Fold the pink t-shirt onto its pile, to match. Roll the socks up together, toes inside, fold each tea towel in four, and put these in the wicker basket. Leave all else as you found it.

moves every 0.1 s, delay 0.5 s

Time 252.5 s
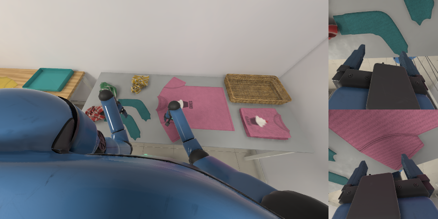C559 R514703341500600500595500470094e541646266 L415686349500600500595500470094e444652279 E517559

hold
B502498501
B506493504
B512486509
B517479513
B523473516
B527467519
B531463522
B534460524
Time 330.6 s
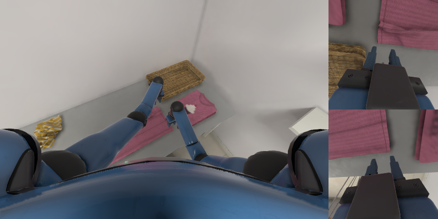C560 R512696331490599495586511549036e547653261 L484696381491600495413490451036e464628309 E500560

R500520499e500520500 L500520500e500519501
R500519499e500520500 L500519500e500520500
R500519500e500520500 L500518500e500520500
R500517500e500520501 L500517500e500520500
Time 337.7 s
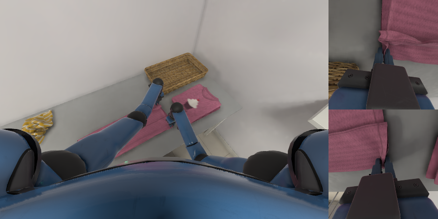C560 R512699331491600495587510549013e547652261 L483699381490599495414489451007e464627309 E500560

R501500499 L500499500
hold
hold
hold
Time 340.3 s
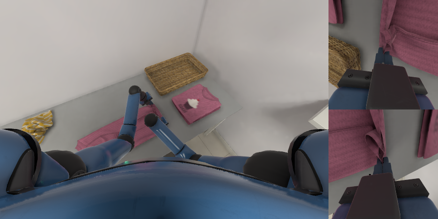C560 R501691325536591520580459544006e538651260 L473691375535591520420541455004e447646284 E500560

R500491500e501491499 L500491500e500491499
R500484500e501483499 L500484500e500483499
R500479499e501479499 L500479500e500479499
R500474499e500479500 L500474499e500479500
R500474500e500479500 L500474500e500479500
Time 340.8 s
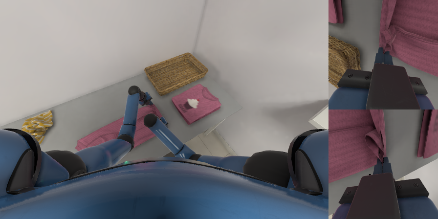C560 R501691325536591520580459545006e538651260 L473690375536591519420541455004e447646284 E500560

R500478500e500480500 L500478500e500480500
R500481500e500480500 L500480500e500481499
R500480500e500480500 L500480500e500480499
R500480500e501480499 L500480500e500480499
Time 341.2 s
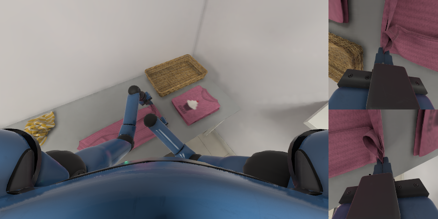C560 R501690324536591520580459545006e538650260 L473690375536591519420541455004e447645284 E500560

R500481500e501480499 L500481500e500480499
R500480499e501480499 L500480500e500480499
R500480499e501480499 L500479500e500480499
R500480500e501480499 L500480500e500480499
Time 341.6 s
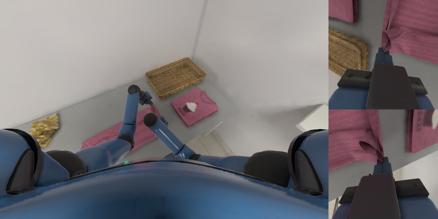C560 R501689325535591520580460545006e538651260 L473689375536591519420540455004e447646284 E500560

R500480500e500480500 L500480500e500480499
R500483500e501480499 L500483499e500480499
R500489500e501483499 L501489499e500484498
L501496500
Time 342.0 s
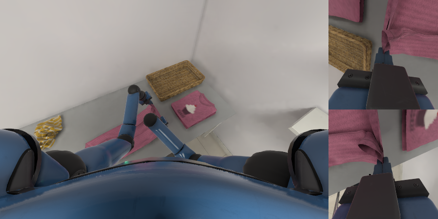C560 R501689324535591520580460545006e538650260 L473689375536591520420541455004e447645284 E500560

hold
hold
hold
hold
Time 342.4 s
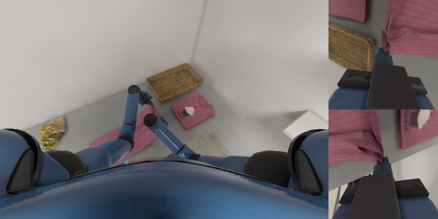C560 R501690324535591520580459545006e538651260 L473690374535591519420540455004e447645284 E500560

hold
hold
B499501500
B498504500
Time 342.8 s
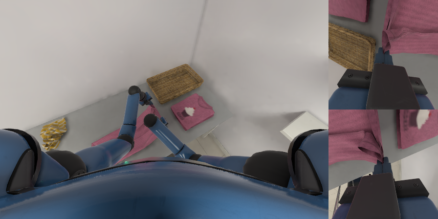C560 R501691324536591519580459545006e538651260 L473691375536591519420540455004e447646284 E500560

B496508500
B493512500
B490516500
B489520500
B487524500
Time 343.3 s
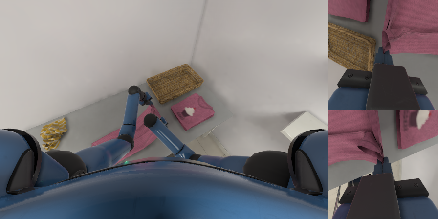C560 R501691324535591519580460545006e538651260 L473691375535592519420540455004e446646284 E500560

B485527500
B483530500
B482533500
L499499499 B480536500
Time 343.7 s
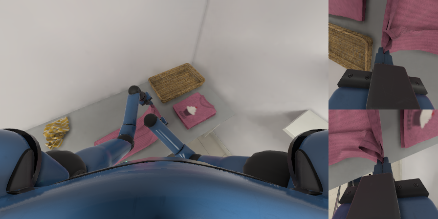C560 R501691325535591520580460545006e539651261 L473690375535591519420540455004e448646285 E500560

B478538500
B477540500
B476541500
B475543500
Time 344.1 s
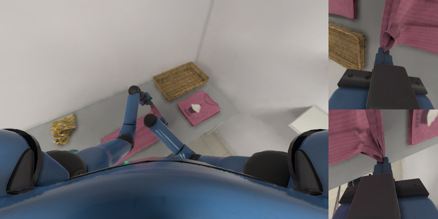C560 R501691324535591519580460545006e538651260 L473691374535591519420540455004e446646284 E500560

B475545500
B475546500
B475545500
B474545500
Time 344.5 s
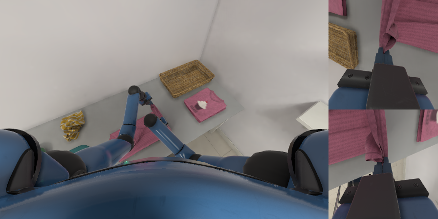C560 R501691325536591520580459545006e538651260 L473690375536591519420540455004e447646284 E500560

B474545500
B475544500
B476543500
B476542500
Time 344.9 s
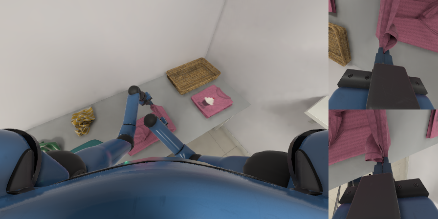C560 R501691325536591520580459545006e538651260 L473690375536591519420541455004e447646284 E500560

B477540500
B479538500
B481535500
B482533500
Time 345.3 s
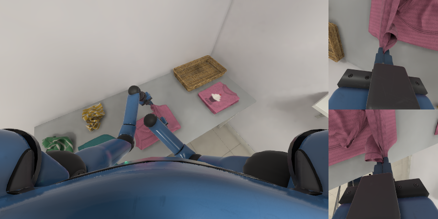C560 R501691325536591520580459545006e538651260 L473690375536591520420541455004e447646284 E500560

B483530500
B485526500
B487522500
B489519500
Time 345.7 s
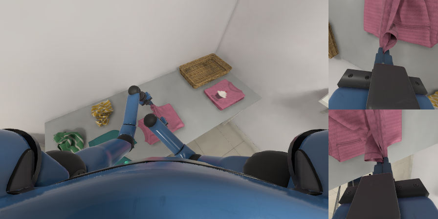C560 R501691325536591520580459545006e539651260 L473690375536591520420541455004e447646284 E500560

B491516500
B493512500
B496508500
B498504500
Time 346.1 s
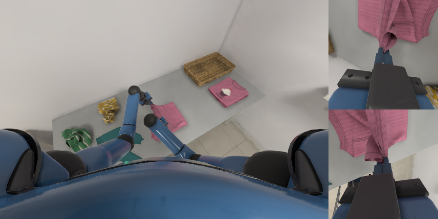C560 R501691325536591520580459545006e539651260 L473690375536591520420541455004e447646284 E500560

hold
hold
hold
hold
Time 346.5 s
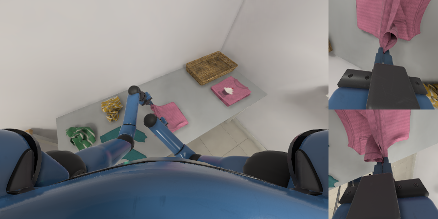C560 R501691325536591520580459545006e539651260 L473690375536591520420541455004e447646284 E500560

hold
hold
hold
hold
